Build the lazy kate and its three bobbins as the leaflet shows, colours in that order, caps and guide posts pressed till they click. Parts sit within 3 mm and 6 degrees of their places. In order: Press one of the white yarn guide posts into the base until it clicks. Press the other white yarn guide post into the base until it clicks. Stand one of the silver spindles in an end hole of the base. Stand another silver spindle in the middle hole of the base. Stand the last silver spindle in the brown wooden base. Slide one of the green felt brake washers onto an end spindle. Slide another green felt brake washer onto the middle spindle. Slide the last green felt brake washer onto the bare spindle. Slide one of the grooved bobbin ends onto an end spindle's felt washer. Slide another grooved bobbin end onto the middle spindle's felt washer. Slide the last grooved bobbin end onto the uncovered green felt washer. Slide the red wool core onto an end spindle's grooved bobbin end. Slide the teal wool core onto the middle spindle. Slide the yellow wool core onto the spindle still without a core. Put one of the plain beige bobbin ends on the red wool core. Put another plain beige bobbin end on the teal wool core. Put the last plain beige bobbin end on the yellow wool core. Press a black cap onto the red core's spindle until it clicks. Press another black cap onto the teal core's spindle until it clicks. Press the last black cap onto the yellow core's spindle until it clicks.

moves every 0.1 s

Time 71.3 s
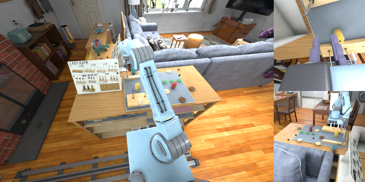C551 R478632421500600500599500515023e506558346 E490552

R480503529
R486503521
R492503512
R497501505
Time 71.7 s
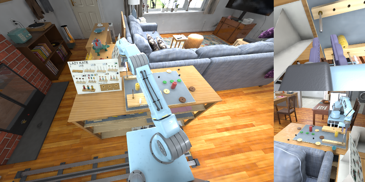C551 R473634429500600500599500515023e502572353 E490552

hold
hold
hold
R500504503
R499509506
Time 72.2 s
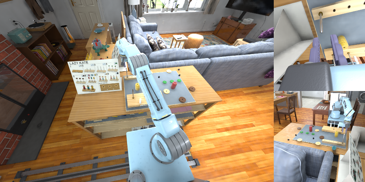C551 R473634429500600500599500515023e502573354 E490552

R499520505
R500529502
R500531500
R500528500
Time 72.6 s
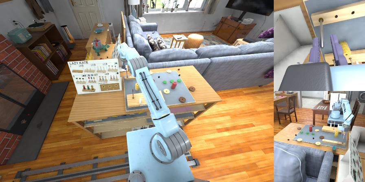C551 R473645431500600500599500515023e502579356 E490552

R500520500
R500513500
R501506500
R502502500
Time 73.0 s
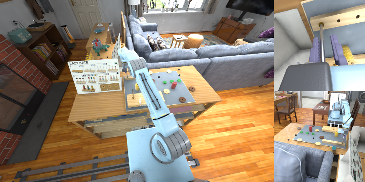C551 R473651431500600500599500515023e502581357 E490552

hold
hold
R500500500500499500477
R500500500
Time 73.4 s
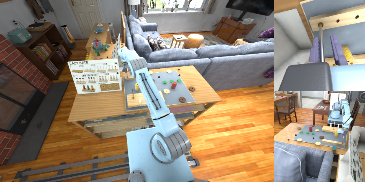C551 R473651431500600500599500515023e502580357 E490552

hold
hold
hold
hold
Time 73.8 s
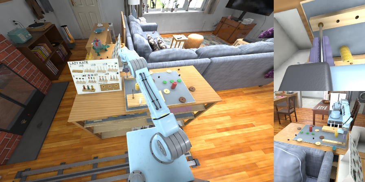C551 R473651431500600500599500515007e502580357 E490552

R500499500
R500495500
R500488500
R500480499
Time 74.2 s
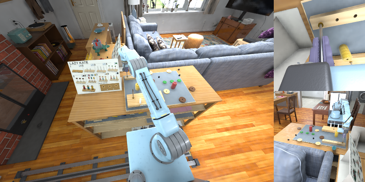C551 R473648431500600500599500515007e502579356 E490552

R502475498
R512479490
R524487480
R532491472
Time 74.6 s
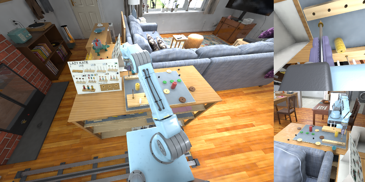C551 R480640425499600500599501516007e505568352 E490552

R536493469
R539495467
R540496466
R541497465
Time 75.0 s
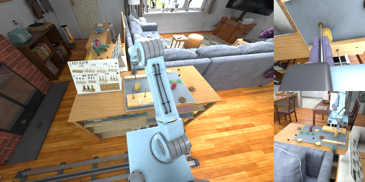C551 R497638410499600501599501516007e514550342 E490552

R541498464
R541498465
R542498464
R542499465
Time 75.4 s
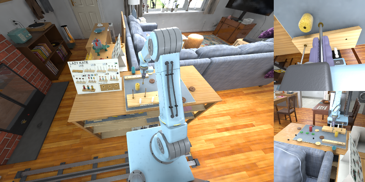C551 R516638395499600501599500516007e524537332 E490552

R541500465
R540500465
R541500464
R538501468
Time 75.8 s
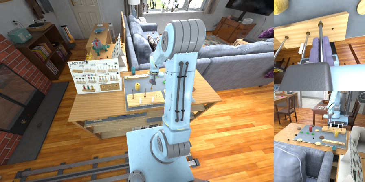C551 R533638379499600501599500516007e533530323 E490552

R533502472
R523502480
R515502487
R507501494
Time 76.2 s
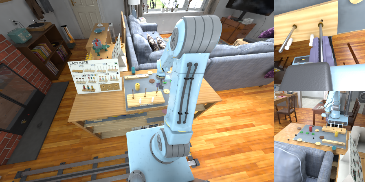C551 R543639372500600500599500516007e539527318 E490552

hold
hold
hold
R501504499
R501508498499501500500
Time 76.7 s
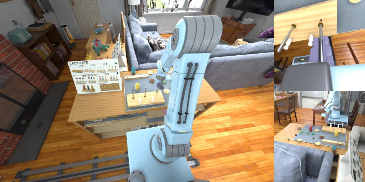C551 R543639371500600500599500516007e539527318 E490552

R501510498
R500509499
R500508500
R500509500
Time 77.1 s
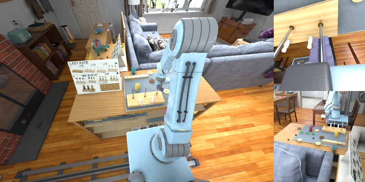C551 R543644371500600499599500515007e539528321 E490552

R500511500
R500512500
R500511500
R500508500
